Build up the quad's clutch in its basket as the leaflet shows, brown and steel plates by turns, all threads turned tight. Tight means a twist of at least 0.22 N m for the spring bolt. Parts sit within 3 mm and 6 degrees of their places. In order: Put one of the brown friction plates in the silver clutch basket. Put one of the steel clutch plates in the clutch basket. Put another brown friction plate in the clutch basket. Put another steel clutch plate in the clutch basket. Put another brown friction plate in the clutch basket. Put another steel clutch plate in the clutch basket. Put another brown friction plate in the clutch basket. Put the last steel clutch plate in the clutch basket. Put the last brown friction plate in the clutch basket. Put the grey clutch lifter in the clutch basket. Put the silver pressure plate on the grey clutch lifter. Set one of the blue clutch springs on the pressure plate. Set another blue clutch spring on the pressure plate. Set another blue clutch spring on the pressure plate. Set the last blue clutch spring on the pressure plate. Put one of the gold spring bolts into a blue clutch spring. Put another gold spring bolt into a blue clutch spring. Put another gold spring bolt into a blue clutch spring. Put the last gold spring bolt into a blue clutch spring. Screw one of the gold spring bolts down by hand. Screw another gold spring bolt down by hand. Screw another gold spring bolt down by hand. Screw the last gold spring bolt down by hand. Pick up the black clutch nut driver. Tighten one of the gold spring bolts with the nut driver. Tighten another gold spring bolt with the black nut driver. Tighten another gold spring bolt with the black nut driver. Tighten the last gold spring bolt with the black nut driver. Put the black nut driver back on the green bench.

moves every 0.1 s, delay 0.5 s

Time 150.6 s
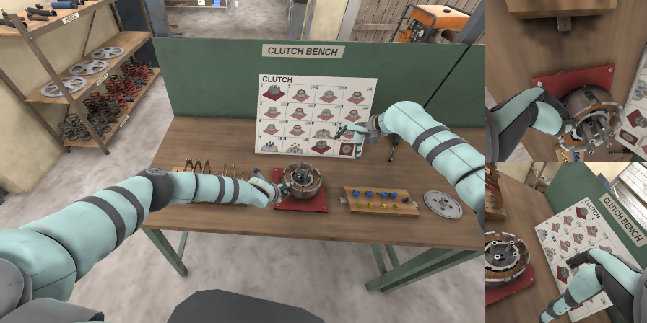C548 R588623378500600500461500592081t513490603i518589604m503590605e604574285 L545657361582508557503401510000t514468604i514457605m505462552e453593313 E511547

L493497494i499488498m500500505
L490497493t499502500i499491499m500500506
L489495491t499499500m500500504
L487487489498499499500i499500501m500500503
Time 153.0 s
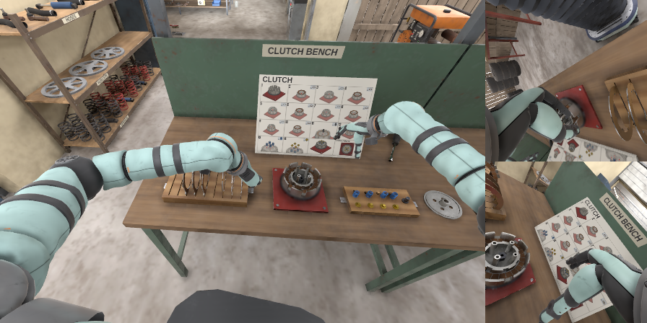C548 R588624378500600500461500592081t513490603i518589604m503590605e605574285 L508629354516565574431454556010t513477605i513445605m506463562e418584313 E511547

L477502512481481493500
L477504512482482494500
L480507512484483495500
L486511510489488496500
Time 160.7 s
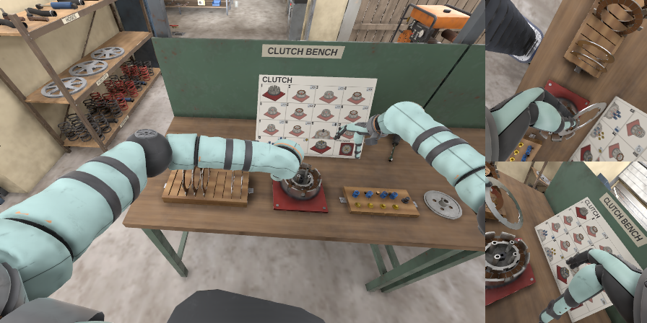C548 R588624378500600500461500592081t513490603i518589604m503590605e604574285 L532628364530532590509405530000t513464605i515455605m506462552e454575321 E511547

L508513499507513494500
L507514499506511495500
L504515500504508496500
L501515499502504497500
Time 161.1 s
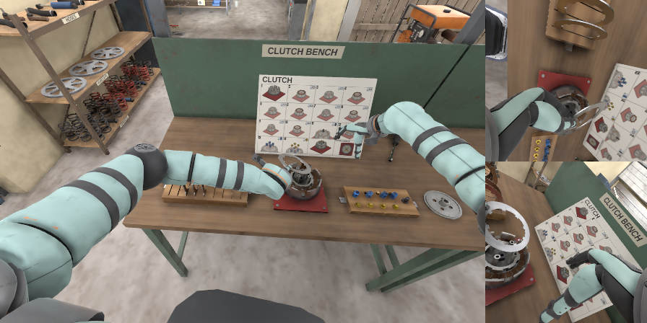C548 R588624378500600500461500592081t513490603i518589604m503590605e604574285 L541635362560510580506400508000t513464605i515455605m506462552e451582319 E511547

L499510499
L498504500500500500500
L498500500
L499499499
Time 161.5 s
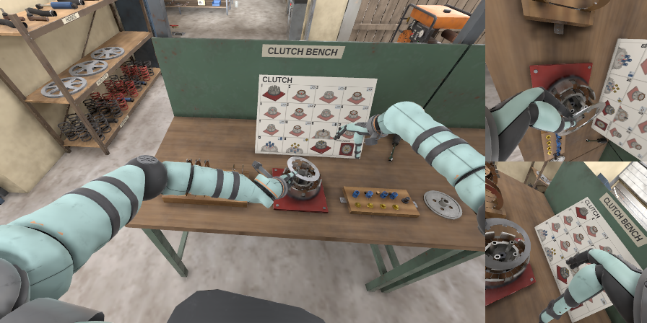C548 R588624378500600500461500592081t513490603i518589604m503590605e604574285 L546642361574497567498400498000t514464605i515455605m506462552e450588316 E511547

L499499499
hold
hold
hold
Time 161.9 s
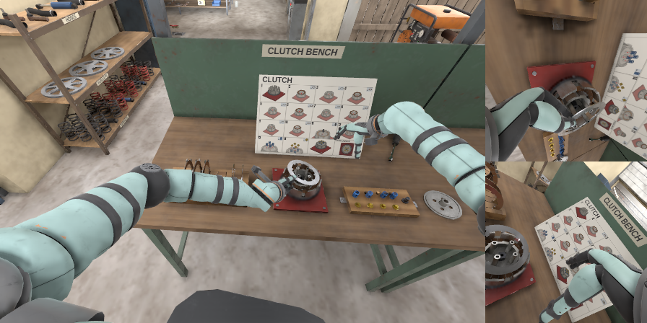C548 R588624378500600500461500592081t513490603i518589604m503590605e604574285 L546646361576495565497400497000t514464605i515455605m506462552e451591314 E511547

hold
hold
L498498500
hold
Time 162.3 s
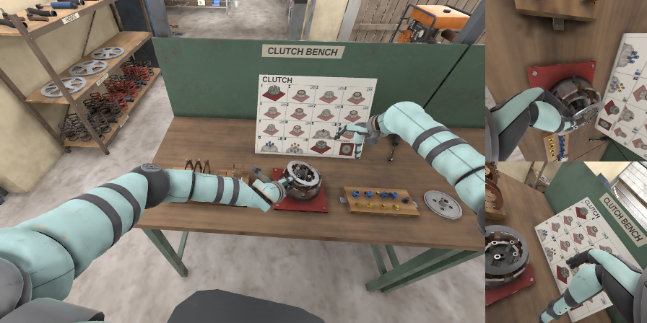C548 R588624378500600500461500592081t513490603i518589604m503590605e604574285 L546646361576496565497400497000t514464605i515455605m506462552e451592314 E511547

hold
hold
hold
hold
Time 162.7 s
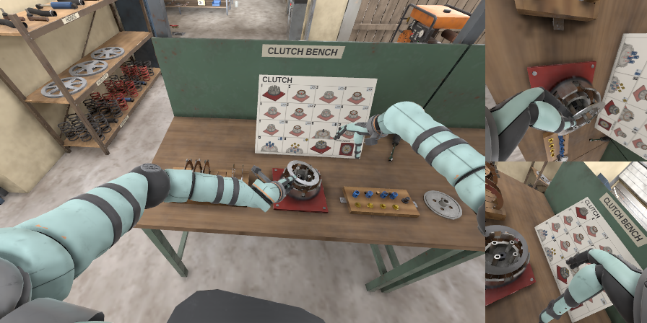C548 R588624378500600500461500592081t513490603i518589604m503590605e604574285 L546646361576496565497400497000t514464605i515455605m506462552e451592314 E511547

hold
L500502499501500496500
L500506499502500493500
L499508498501500493500
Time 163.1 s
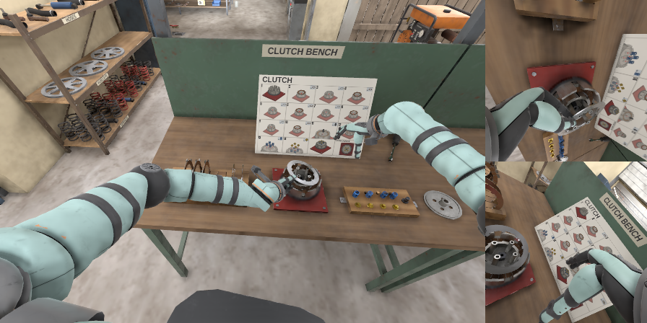C548 R588624378500600500461500592081t513490603i518589604m503590605e604574285 L546646361576496565497400497000t514464605i515455605m506462552e451591314 E511547

L498508498501500495500
L498508498501500497500
L499508499
L499507499
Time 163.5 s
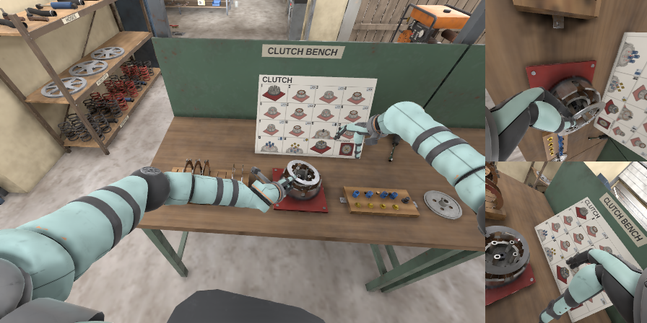C548 R588624378500600500461500592081t513490603i518589604m503590605e604574285 L546647362575492565493400496000t514464605i515455605m506462552e450593313 E511547

L499507499
L499507499
L499506499
hold
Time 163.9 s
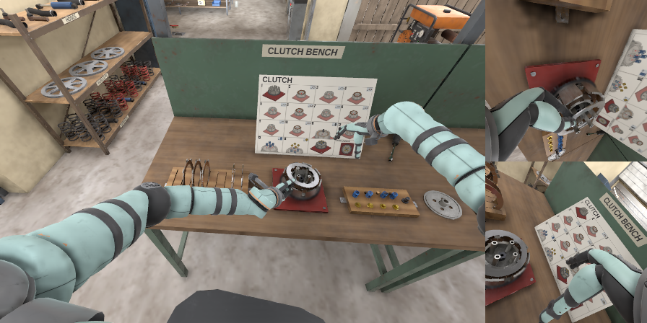C548 R588624378500600500461500592081t513490603i518589604m503590605e604574285 L546651361575487565487401495000t514464605i515455605m506462552e450600308 E511547

Lt502488495i501507497
L499500499
hold
Lt501491497i500505498
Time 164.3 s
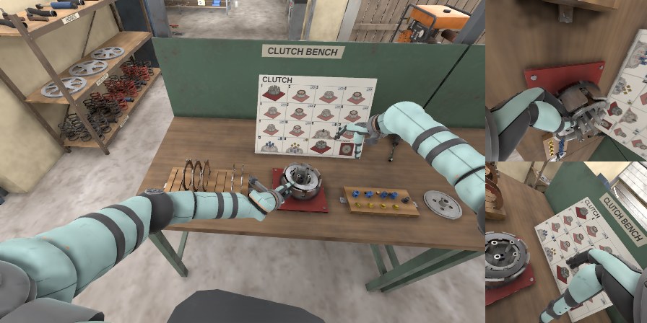C548 R588624378500600500461500592081t513490603i518589604m503590605e604574285 L546655361575487565487401495000t514465605i515455605m506462552e452603306 E511547

Lt501497499i500501499
L499498500t500501500i500499500
Li500498500
L499498499t500501499i500497500
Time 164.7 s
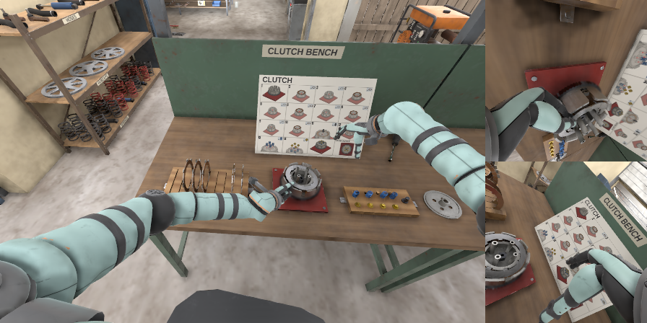C548 R589624379500600500461500592081t513490603i518589604m503590605e604574285 L546656362575487565487401495000t514465605i515456605m506462552e453603306 E511547

L498498498t500501499i500496500
L497497497t500506500i499492501m500501502
L495497496t500506500i498490502m500501505
L493498495i498489502m500502506
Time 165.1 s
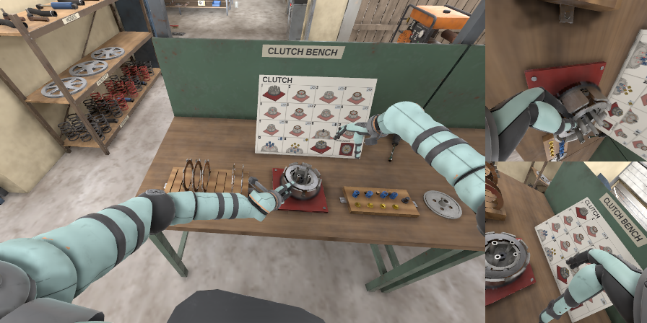C548 R588624379500600500461500592081t513490603i518589604m503590605e604574285 L546655362575487565487401495000t513467605i515456604m506462552e453603306 E511547

L491497492t500502500i498490501m500500504
L489495490i498491501m500500502
L485487490498499499500t500499500m500500502
L481479489496497497500t499502500i498494500
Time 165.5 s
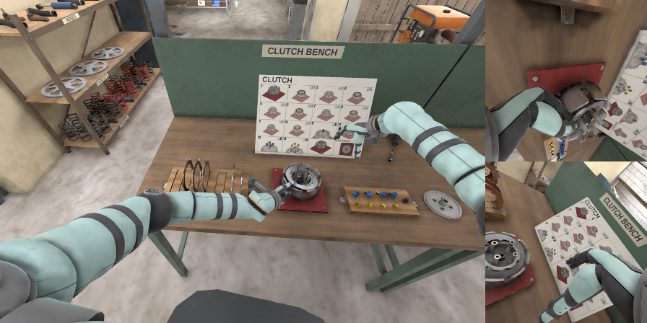C548 R588624378500600500461500592081t513490603i518589604m503590605e604574285 L545655361575487565487401495000t513471605i515453604m506462553e452603306 E511547

L476477490491493495500i500500499m500500502
L471478492486489493500t500503500i501504500m500500502
L467480494482485490500
L465481496480483489500m499500502
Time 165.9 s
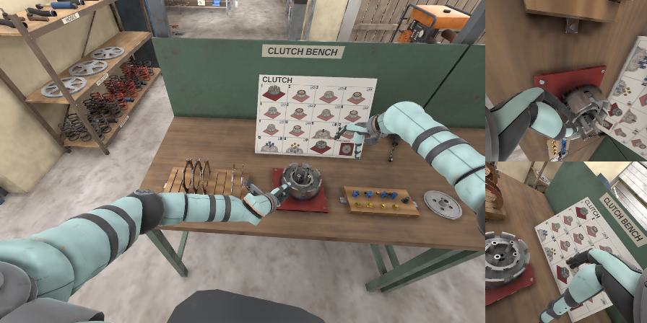C548 R588624378500600500461500592081t513490603i518589604m503590605e604574285 L541654357574487566487401496009t513474605i512442606m506463558e446603306 E511547

L465481496479483489500i500502500
L465481496478482488500
L465481497478482488500
L464481498479483489500
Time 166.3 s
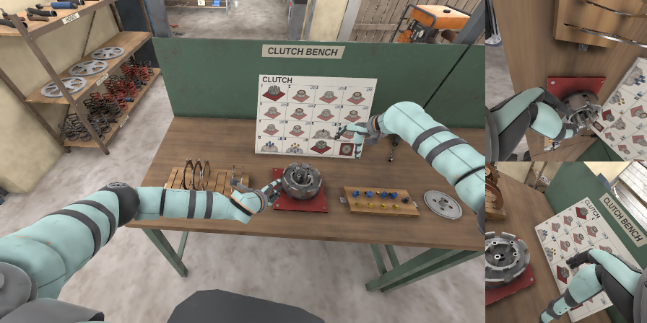C548 R588624378500600500461500592081t513490603i518589604m503590605e604574285 L530645354564493576478403510011t513476605i512442606m506464561e433600308 E511547

L464481498479483489500
L464482498478482489500
L463485500478482489500
L461489503478482489500
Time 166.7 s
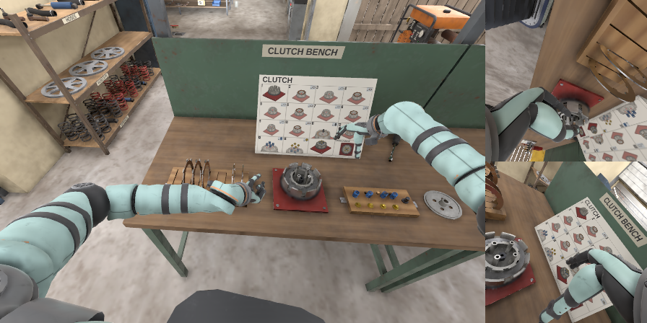C548 R588624378500600500461500592081t513490603i518589604m503590605e605574285 L514638353542512590457416532010t513477605i513444606m505464562e420597306 E511547

L460494507478482489500
L458498510479483489500
L457500511479483489500e478480490
L457501511479482489500
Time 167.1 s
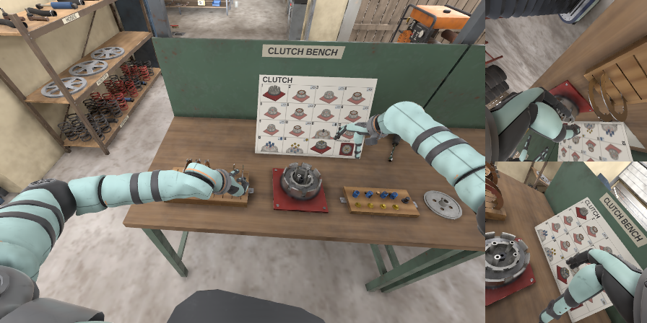C548 R589624378500600500461500592081t513490603i518589604m503590605e605574285 L497631353522537590434437542010t513477605i513444606m505464562e407591303 E511547

L457501511479482490500
L457501512479483490500
L459503512480484490500
L464505511482486491500
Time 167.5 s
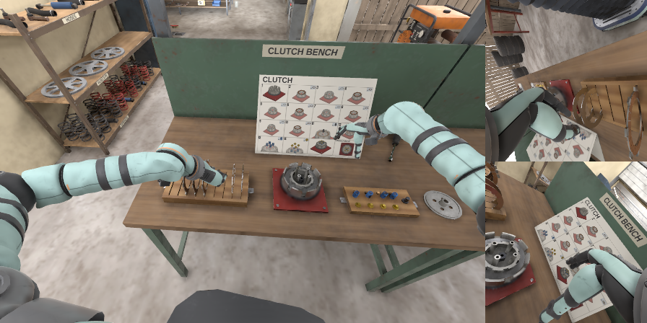C548 R589624378500600500461500592081t513490603i518589604m503590605e605574285 L479630356508563577415464538010t513477605i513444606m505464562e395580300 E511547

L474510510486489493500
L485514509491493495500
L494510506
L499504501
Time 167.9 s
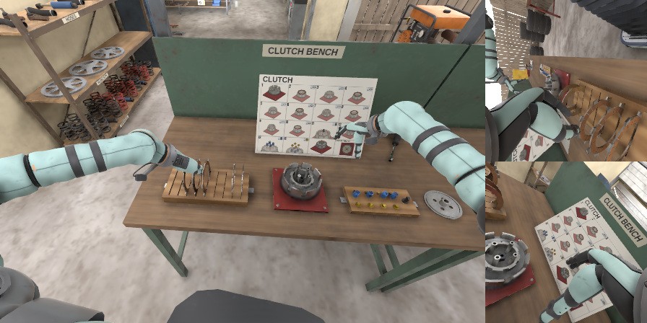C548 R589623378500600500461500592081t513490603i518589604m503590605e605574285 L459632361501584554403488521010t513477605i513444606m505464562e387572295 E511547

L501501499
hold
hold
hold
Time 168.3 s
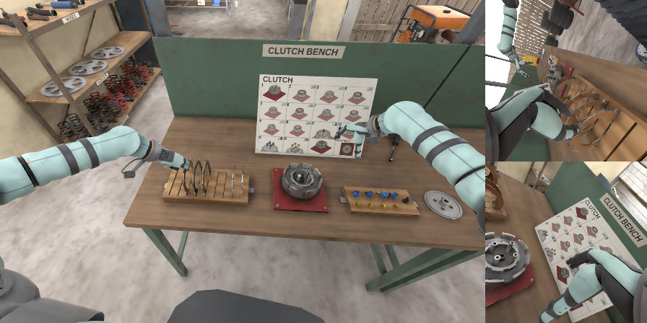C548 R589623378500600500461500592081t513490603i518589604m503590605e605574285 L449638365504592538400501508010t513477605i513444606m505464562e387574294 E511547

hold
hold
hold
L502499499
hold
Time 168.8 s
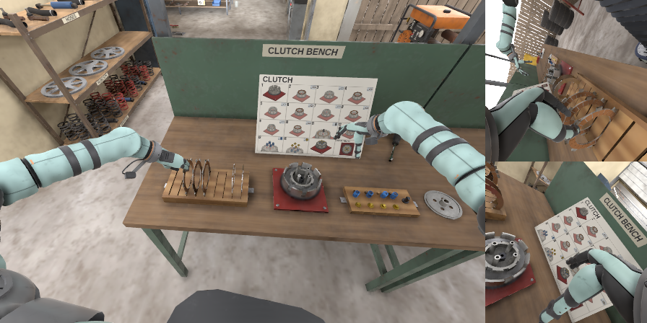C548 R589623378500600500461500592081t513490603i518589604m503590605e605574285 L449639366503592538400500508010t513477605i513444606m505464562e388575295 E511547

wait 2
L500503501
L501507503500499500500
L501508503
L501507503
L501506502
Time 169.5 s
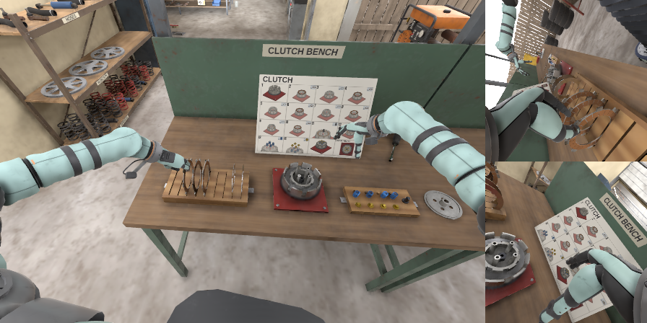C548 R589623378500600500461500592081t513490603i518589604m503590605e605574285 L450639366503592538400500508010t513477605i513444606m505464562e388575295 E511547

L501505501
L500502500
Lt500497500i500505500
Lt500495500i501507500
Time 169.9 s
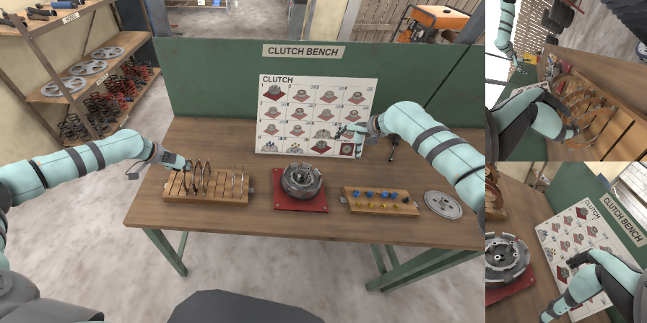C548 R589623378500600500461500592081t513490603i518589604m503590605e605574285 L450642367503592538400501507010t513477605i513444606m505464562e389577295 E511547

Lt500495500i501507500
Lt500495500i501507500
Lt500495500i501507500
Lt500495500i501507499
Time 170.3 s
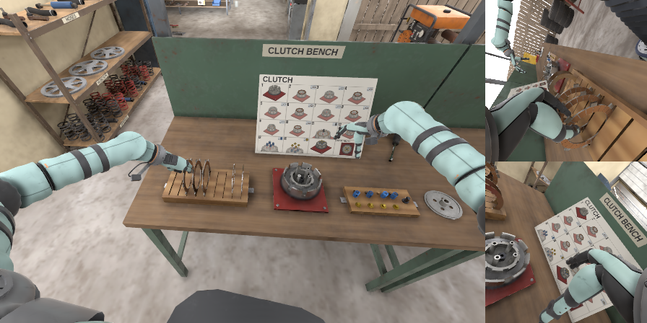C548 R589623378500600500461500592081t513490603i518589604m503590605e605574285 L450645368503592538400500507010t513477605i513444606m505464562e391579296 E511547

L501497500499500500500t499495500i500505499
L501492503494500501500t500498499i500503499
L501486506489500501500t501494498i501507498m500500499
L501482509485500501500t501491496i502511496m501500497
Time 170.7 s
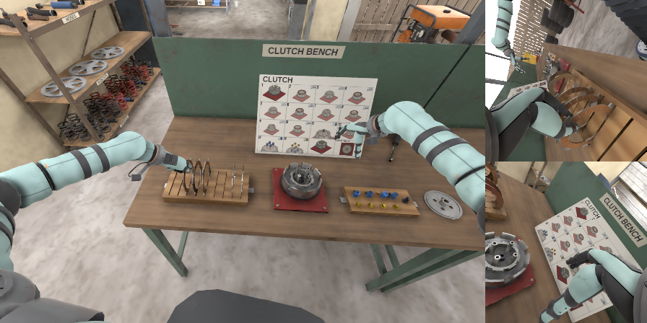C548 R589623378500600500461500592081t513490603i518589604m503590605e605574285 L450645368503592538400500507002t513472605i514451606m505464562e391579296 E511547

L501479510484500501500t501487495i502512495
L502476509484500501500i502511496m500500497
L501471508485500501500t501488496m500500497
L501463505489500501500
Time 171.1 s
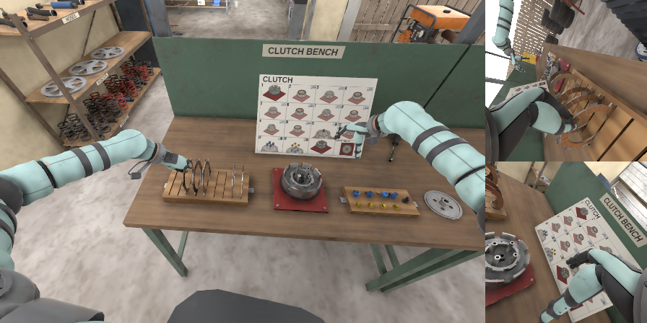C548 R589623378500600500461500592081t513490603i518589604m503590605e605574285 L450643369503594535400500507000t513469605i514456606m505464562e392579298 E511547

L501456502494500501500m500500497
L501451500498501501500
L501450499e499474505
L506458498500504503500t503488496m500500498e504476506
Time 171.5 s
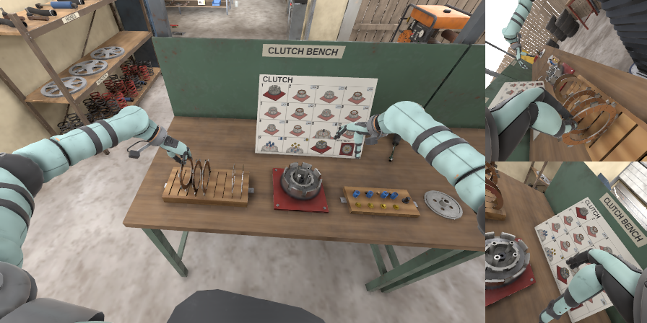C548 R589623378500600500461500592081t513490603i518589604m503590605e605574285 L450635373502599511400501507000t513468604i514458605m506463559e400574307 E511547

L511471497501507505500e509483508
L517484496501511507500
L522493496502514509500t504489496m500499498
L525499496503516510500
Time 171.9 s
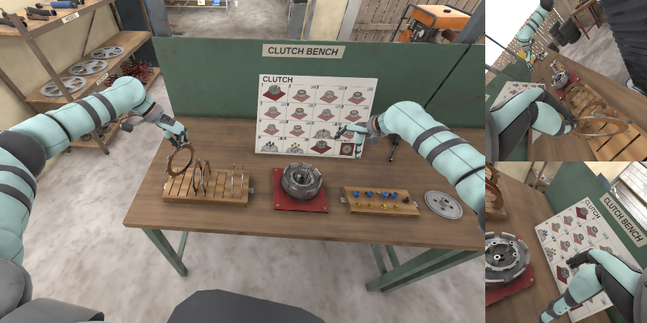C548 R589623378500600500461500592081t513490603i518589604m503590605e605574284 L450617374500600500400500508000t512468604i517459605m505463556e402565311 E511547

L527501494503518511500
L531501493505520512500
L534502492507522513500t505489496
L535504491509524513500
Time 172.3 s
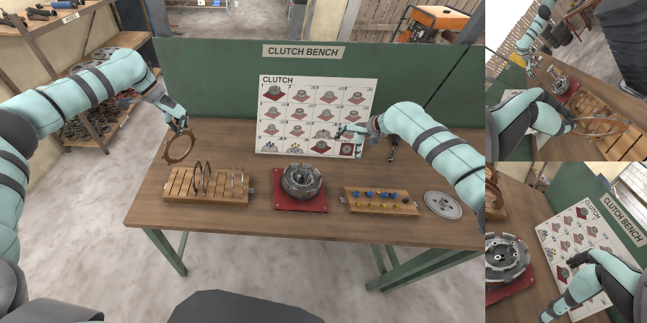C548 R589624378500600500461500592081t513490603i518589604m503590605e605574285 L455604374493600502402493518000t512468604i517459605m505463554e405557314 E511547

L536505491510525512500
L537506491511525512500
L536507491513525511500
L535509491514525509500
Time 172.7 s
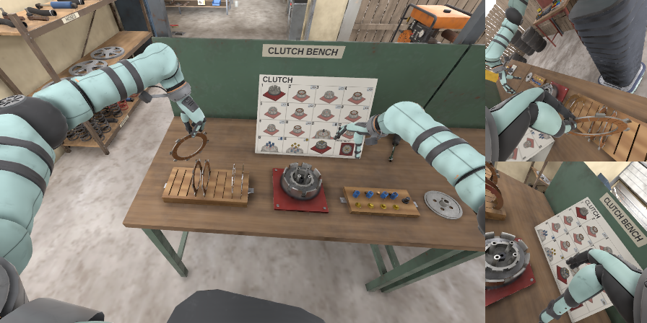C548 R589624378500600500461500592081t513490603i518589604m503590605e605574284 L466605372478597512413475543000t512468604i517459605m505462553e416555320 E511547

L534510491514525508500
L533511491515525506500
L533512492516525504500t505488496
L533514492516525503500e516513499
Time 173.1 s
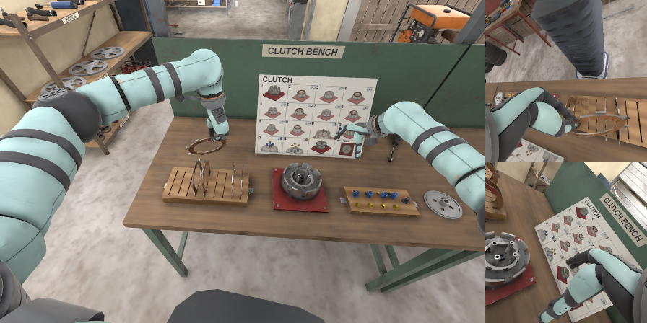C548 R588624378500600500461500592081t513490603i518589604m503590605e605574284 L482608370469588536441453566000t513468604i517459605m505462553e429555324 E511547

L532515492516525502500
L532515492517525500500
L532516492517525498500
L531518493516525497500
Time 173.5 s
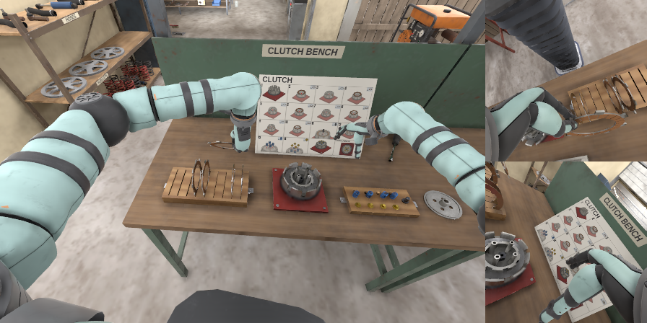C548 R588624378500600500461500592081t513490603i518589604m503590605e605574284 L497612367478573565475432569000t513468604i517459605m505462553e439559325 E511547

L530520494516525496500
L529519495515524494500
L527519496514523493500
L524518496512521493500
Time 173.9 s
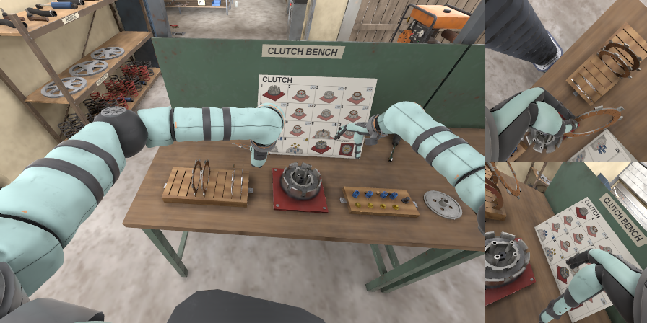C548 R588624378500600500461500592081t513490603i518589604m503590605e604574285 L513619365505554584502416554000t514469605i517459605m505462553e445566324 E511547

L520516496510518493500
L518515498508516493500
L516515498507515493500
L512515499505511494500
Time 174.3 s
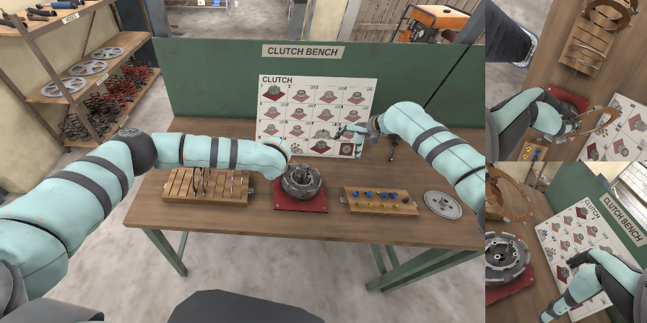C548 R588624378500600500461500592081t513490603i518589604m503590605e604574285 L529627363540532586513405529000t514469605i517459605m505462553e447576322 E511547

L507517499503507496500
L502517499502504498500
L499517499
L498511500
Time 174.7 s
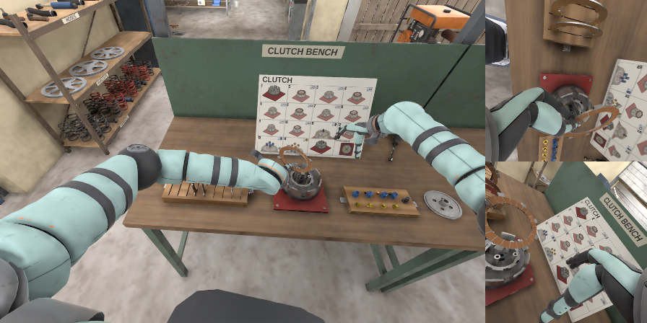C548 R588624378500600500461500592081t513490603i518589604m503590605e604574285 L541634361566514574509401510000t514469605i517459605m505462553e448583319 E511547

L498505500
hold
L499500499
hold
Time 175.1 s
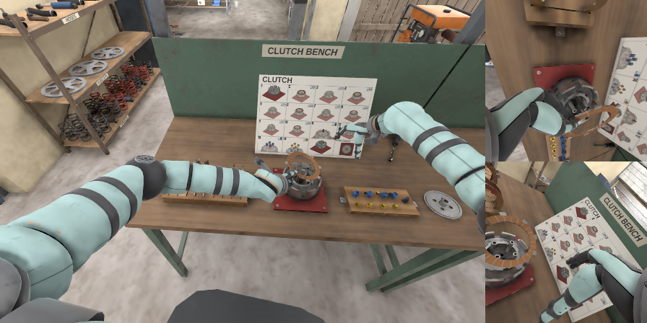C548 R588624378500600500461500592081t513490603i518589604m503590605e604574285 L545642361575505565504400504000t515469605i517459605m505462553e450588316 E511547

hold
hold
hold
hold
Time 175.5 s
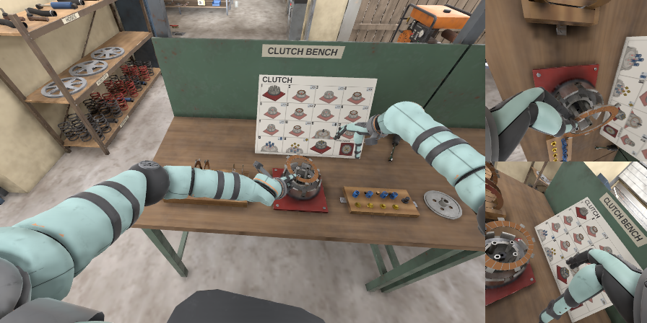C548 R588624378500600500461500592081t513490603i518589604m503590605e604574285 L545646361576505565504400504000t515469605i517459605m505462553e451590315 E511547

L497498499
hold
hold
hold
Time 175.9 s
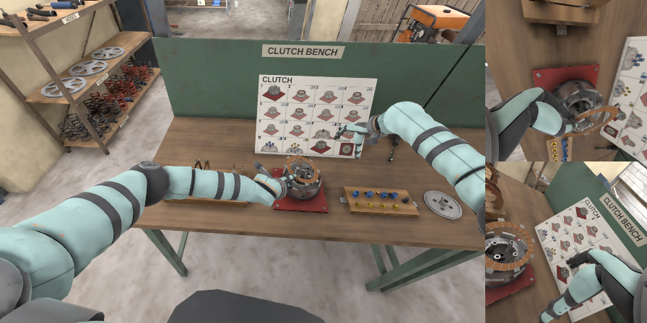C548 R588624378500600500461500592081t513490603i518589604m503590605e604574285 L545646361575505565504400504000t515469605i517459605m505462553e451590315 E511547

L499498499
hold
hold
L499502499499503498500
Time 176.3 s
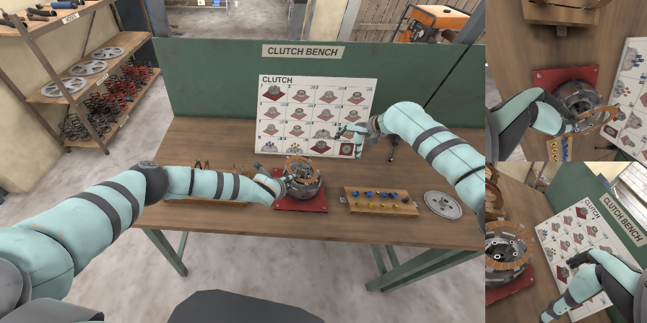C548 R588624378500600500461500592081t513490603i518589604m503590605e604574285 L545646361575505565504400504000t515469605i517459605m505462553e450590315 E511547

L499505499497505497500
L499506500495506497500
L499506500495506497500
L498505499497504497500
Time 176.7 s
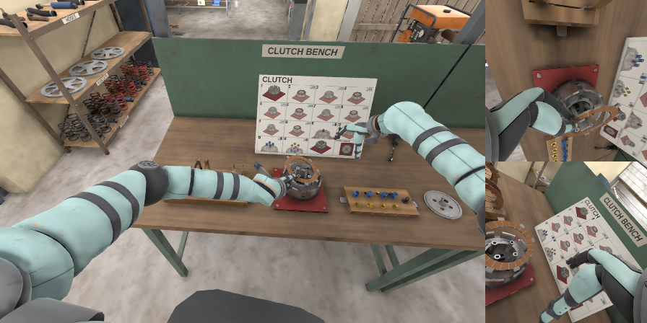C548 R588624378500600500461500592081t513490603i518589604m503590605e604574285 L545646361575505565504400504000t515469605i517459605m505462553e450590315 E511547

L499505499497503498500
L499506499498502499500
L499507499
L499507498
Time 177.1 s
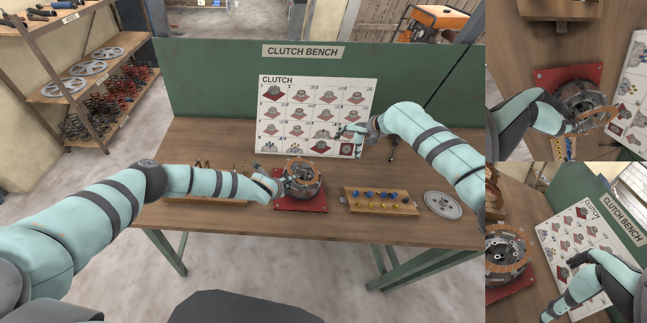C548 R588624378500600500461500592081t513490603i518589604m503590605e604574285 L545648361580505560501400508000t515469605i517459605m505462553e450589316 E511547

L499506498
L499506499
L498506500
L498504500
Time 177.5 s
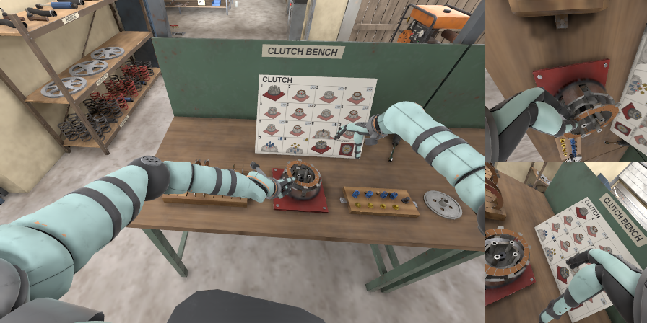C548 R588624378500600500461500592081t513490603i518589604m503590605e604574285 L545651361583505556498401513000t515469605i517459605m505462553e451588316 E511547

hold
hold
hold
L498498499499501502500
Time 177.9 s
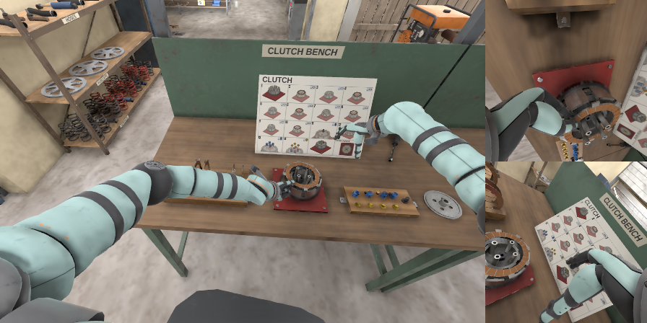C548 R588624378500600500461500592081t513490603i518589604m503590605e604574285 L546655361583505556498401513000t515469605i517459605m505462553e453590315 E511547

L498498499498502503500
L499498500498502504500
L499498499498501505500
L498498499498501505500
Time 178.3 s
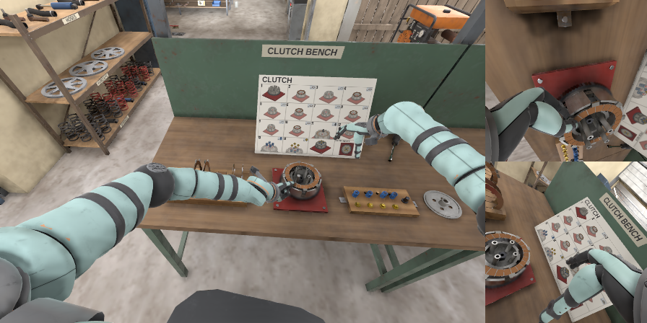C548 R588624378500600500461500592081t513490603i518589604m503590605e604574285 L545656361583505556498401513000t515469605i517459605m505462553e453591314 E511547

L498498499497501504500
L499498499497501504500t501488496i499508497
L499498499498501505500t501487495i499509496
L498498499t502487495
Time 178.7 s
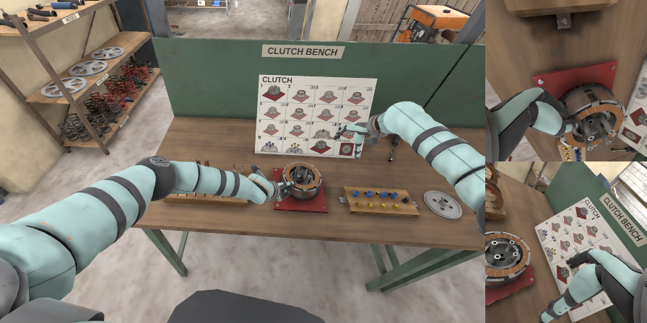C548 R588624378500600500461500592081t513490603i518589604m503590605e604574285 L546656361584510554502401515000t515469605i517459605m505462553e455586316 E511547

Lt502488496i500507497
Li501509497
Lt503488496
Lt502489496i502511496
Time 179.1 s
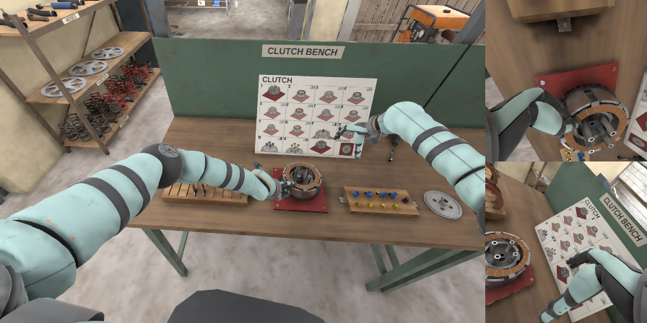C548 R588624378500600500461500592081t513490603i518589604m503590605e604574285 L546656361583517552509402518000t515469605i516459605m505462553e460579319 E511547

hold
L499499498
hold
hold
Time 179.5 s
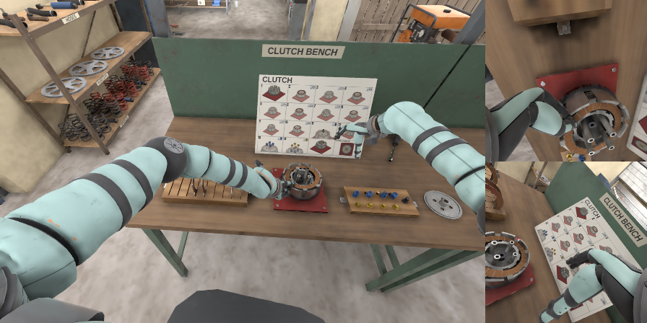C548 R588624378500600500461500592081t513490603i518589604m503590605e604574285 L545656361583520552512402519000t515467604i514457605m505462553e462577319 E511547

hold
L499498498t500494498i501505498
Lt500499500i499500500
L499497498t500501500i500499500
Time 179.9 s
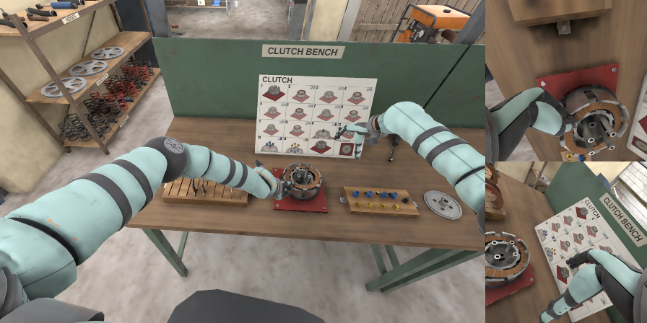C548 R588624378500600500461500592081t513490603i518589604m503590605e604574285 L545657361583520552512402519000t515468604i514457605m505462553e462577319 E511547

Lt500502500i500499500
L498497497t500502500i500499500
L496497496t500502500i500496500
L494497495t499505500i499488500m500501504
L493497493t498506500i498486499m500500505
L491497491t498503500i498488497m500500505
L489495489t498499500i498490497m500500503
